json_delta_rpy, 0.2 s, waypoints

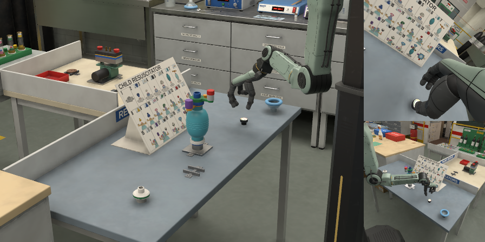R 526 -119 100, 0 1 -100, 98 20 0, 43, tips 19 25 148, 31 88 150, 8 88 150, -13 48 80. Base. Camera -982 1617 994, 68 -62 -39, -68 -73 -2

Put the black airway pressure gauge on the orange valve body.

{"arm": {"position": {"x": 3.3, "y": -18.5, "z": -26.1}, "rotation": {"roll": -0.4, "pitch": 0.3, "yaw": -0.5}, "grip": 0.37, "thumb": {"thumb_x": 0.1, "thumb_y": -0.3, "thumb_z": 0.0}, "index": {"index_x": 0.0, "index_y": 0.1, "index_z": 0.0}, "ring": {"ring_x": 0.0, "ring_y": 0.0, "ring_z": 0.1}}, "base": {"forward": 0.1, "left": 0.0, "turn_left": 0.0}}
